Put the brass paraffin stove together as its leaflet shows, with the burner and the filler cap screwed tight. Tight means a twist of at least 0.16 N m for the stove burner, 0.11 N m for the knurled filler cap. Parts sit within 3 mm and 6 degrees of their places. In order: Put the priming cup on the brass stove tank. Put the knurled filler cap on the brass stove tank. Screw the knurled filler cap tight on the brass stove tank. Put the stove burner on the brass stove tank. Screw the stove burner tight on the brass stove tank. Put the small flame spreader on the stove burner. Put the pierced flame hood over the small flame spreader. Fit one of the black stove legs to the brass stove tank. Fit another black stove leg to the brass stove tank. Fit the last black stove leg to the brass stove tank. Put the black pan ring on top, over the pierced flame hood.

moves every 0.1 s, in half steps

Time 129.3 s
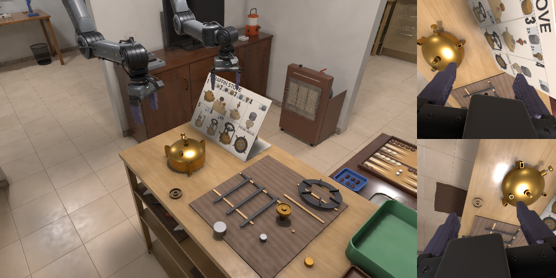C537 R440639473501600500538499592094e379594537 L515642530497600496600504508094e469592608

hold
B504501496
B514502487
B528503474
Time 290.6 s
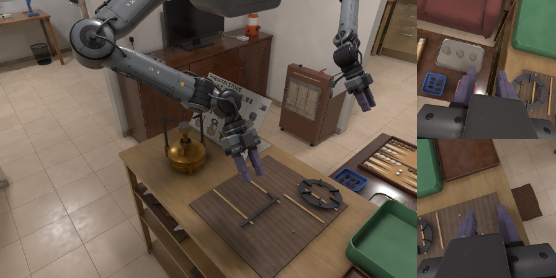C537 R531641389535577446416500446036e432556415 L650642483544577454428499431034e649556585

B503498515
hold
hold
hold
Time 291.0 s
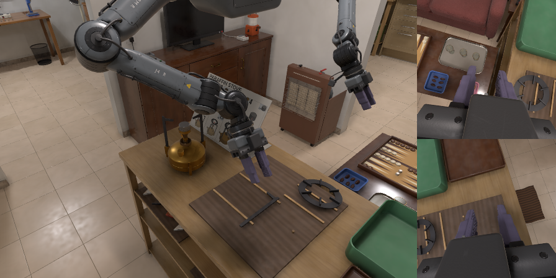C537 R534641389536577447417500444036e435556412 L651642485545577455430499429034e647556587

hold
hold
R505514507506488505503
R507530514514474512500
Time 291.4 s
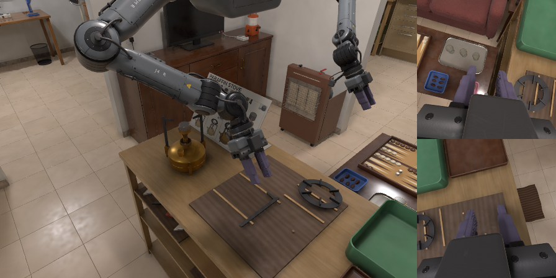C537 R535643390537579452421499438036e435556411 L651642485545577455430500429034e647556587

R509544521520462517500
R508556528524452524500
R505560531523448528495
R504560530521446531500
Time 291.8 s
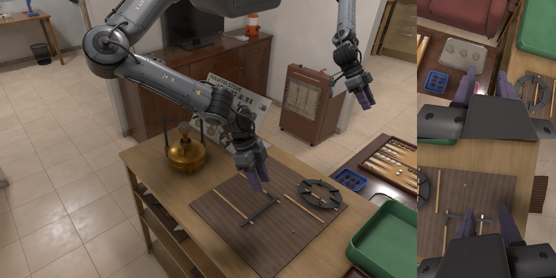C537 R536656396534592479449499414039e441558409 L651642485545577455430500429034e647556587

R504562530517444536500
R503562527514444539500
R502562525511444539500e598538482
R500560524506444539500e605534485
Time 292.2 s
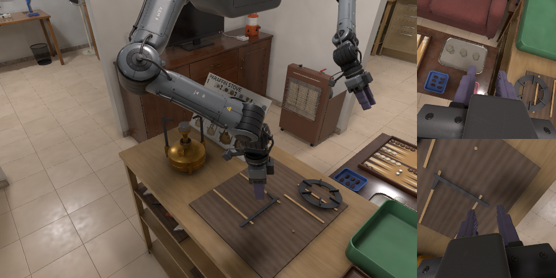C537 R537670402510599499491500400034e459567405 L651642485545577455430500429034e647556587

R500560521500444540500
R501560520497444540500
R501560520492442540500
R504560520486444538500
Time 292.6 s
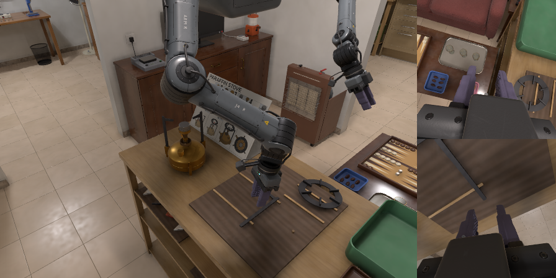C537 R537683406482598493534500406034e484575406 L651642485545577455430500429034e647556587

R511560528485450532500
R518562540485456527500
R525558548487468518500
R525548551491480511500
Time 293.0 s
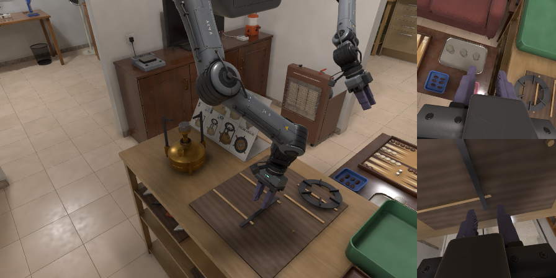C537 R541696415469592477560500420034e505583417 L651642485545577455430500429034e647556587

R518536540493488508500
R515524529496492505500
R508512515
hold
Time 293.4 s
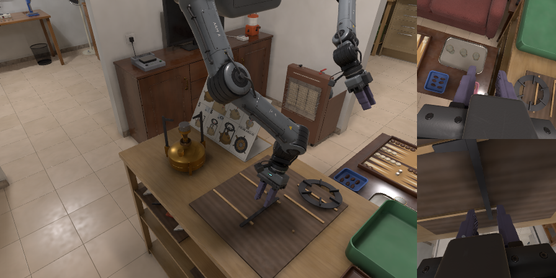C537 R544701420467591473564500423034e512586425 L651642485545577455430500429034e647556587

hold
hold
hold
R497518497
R492534493
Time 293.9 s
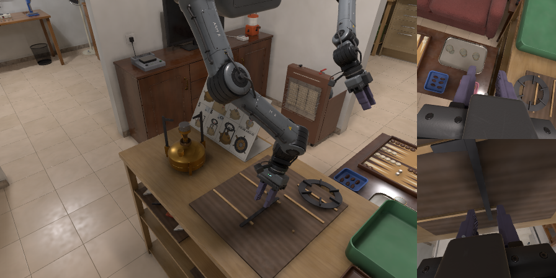C537 R543702420468591473564500423034e513587426 L651642485545577455430499429034e647556587

R490542494
R488542492
R490534494
R492526493
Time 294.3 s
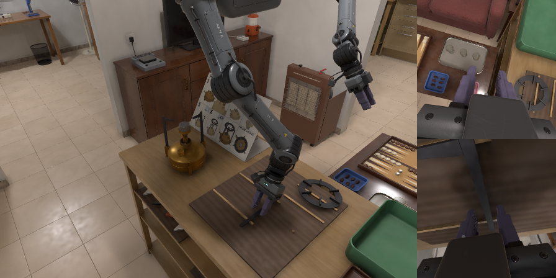C537 R541711418467591473564500423034e515589431 L651642485545577455430500429034e647556587

R495514496
hold
R500500500
hold
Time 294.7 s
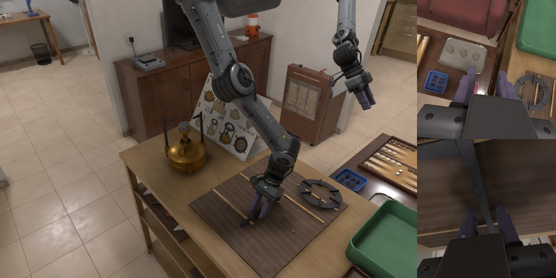C537 R540713418468591473564500423034e516590433 L651642485545577455430500429034e647556587

hold
hold
R500500500500500500466
hold
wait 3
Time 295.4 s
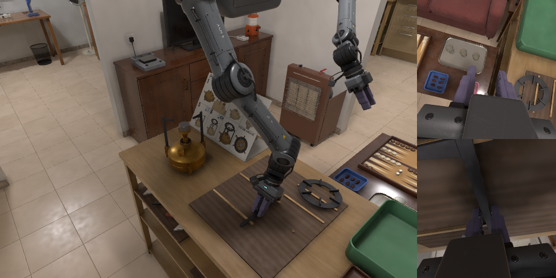C537 R540713418468591473564500423012e516590433 L651642485545577455430500429034e647556587

hold
hold
hold
R500488500
R500466500
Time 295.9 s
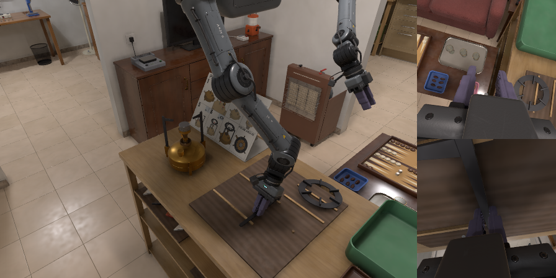C537 R540712418468591473564500423012e515589432 L651642485545577455430500429034e647556587

R493448505503502497500
R483438514508504491500e435476431
R468438525513506485500e414472428
R451452542519510474500
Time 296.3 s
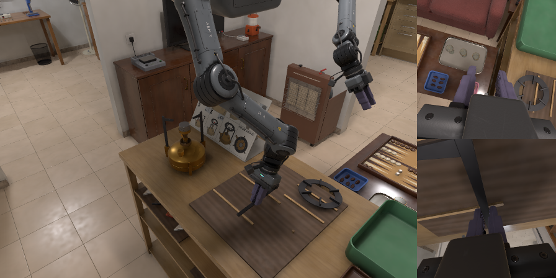C537 R537699421474594479562499421012e500584417 L651642485545577455430499429034e647556587

R436468556526514467500
R428472565528514461500
R430472569528514458500
R428470568528514455500
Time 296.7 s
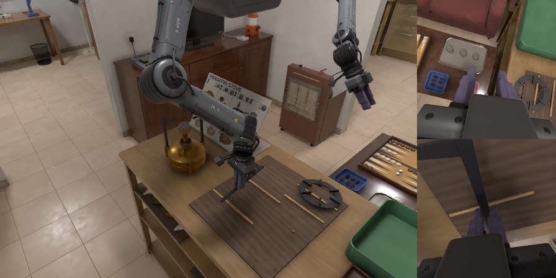C537 R522692435500600499553500415012e467575409 L651642485545577455430499429034e647556587

R430468566526516454500
R431466565525516453500
R432464563525516450500
R433464559523516449500
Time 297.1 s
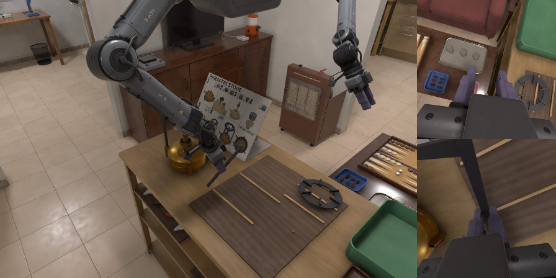C537 R507684449535592517542501409012e439562413 L651642485545577455430499429034e647556587

R434464554520516449500
R437462554517516446500e457486531
R436462553517516446500
R436466550515516446500
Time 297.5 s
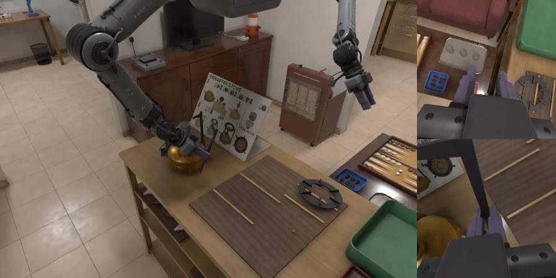C537 R495677460566572522532500405012e428558420 L651642485545577455430499429034e647556587

R434472552512514450500
R436490550509510463500
R442510545505506476500
R457518534502504486500
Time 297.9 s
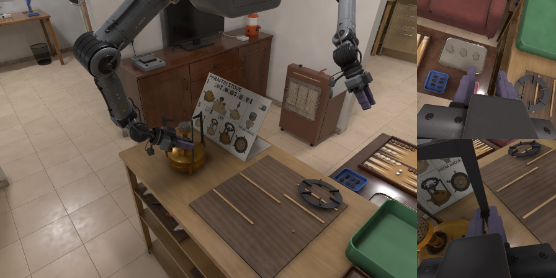C537 R481673470587546520523500403012e425569434 L651642485545577455430499429034e647556587

R469518524
R484510510
R495502503500500500500
hold
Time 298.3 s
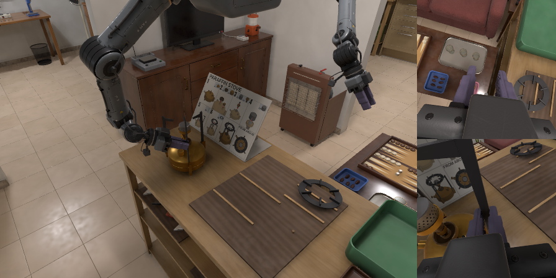C537 R475676475589542519521500402012e425573440 L651642485545577455430499429034e647556587

hold
R500500500
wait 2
R502502501
R505504504
R505506504
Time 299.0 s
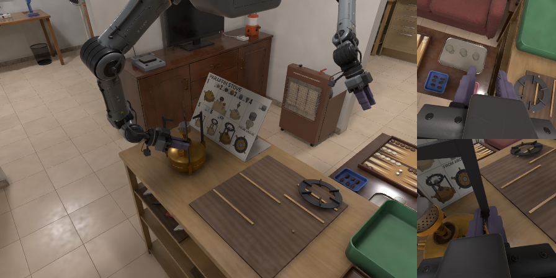C537 R476677475589542519522500402012e425573441 L651642485545577455430500429034e647556587

R502508501
R500510500
R502510501
R502510501
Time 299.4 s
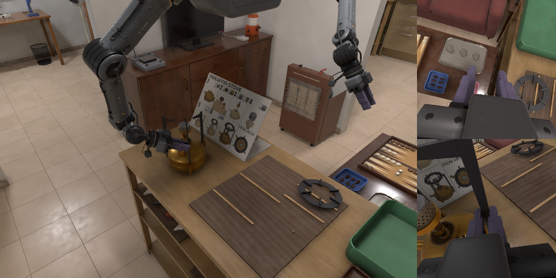C537 R476679475589542519522500402012e426575442 L651642485545577455430500429034e647556587

R500510500
R500500500
R500500500
hold
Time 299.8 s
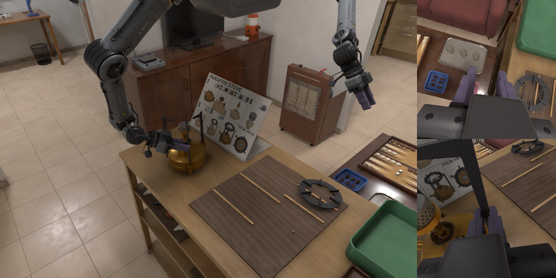C537 R476679476589542519522500402012e426575443 L651642485545577455430500429034e647556587

hold
hold
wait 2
R498500499503498500500
R497502500503496500500
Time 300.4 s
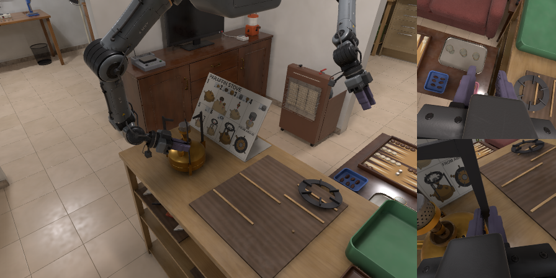C537 R476679475589542520522500402012e426575443 L651642485545577455430500429034e647556587

R497504500500496500500
R499508502
R500510500
R499510502
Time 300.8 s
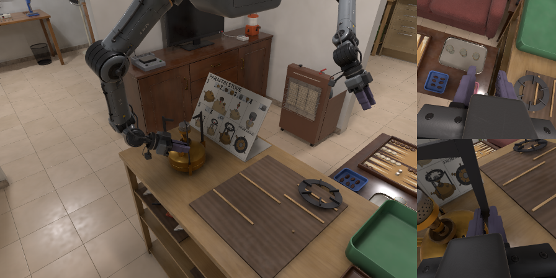C537 R476681475588542522524500403012e427576443 L651642485545577455430500429034e647556587

R500510500
R500510500
R500510500
R500510500
